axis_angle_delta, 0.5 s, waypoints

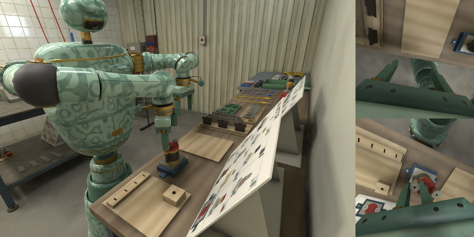R 460 -28 113, -1 0 -100, -57 82 0, 24. L 381 223 149, 0 0 -100, -5 -100 0, 84. Base. Camera 811 -444 433, -53 76 -38, 83 56 -5

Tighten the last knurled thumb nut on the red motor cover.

right position: 0.0 0.0 0.0; rotation: 0.00 0.00 -1.00 68.5; gripper: 1.4
left position: 0.0 0.0 0.0
base: 0.0 0.0 0.0
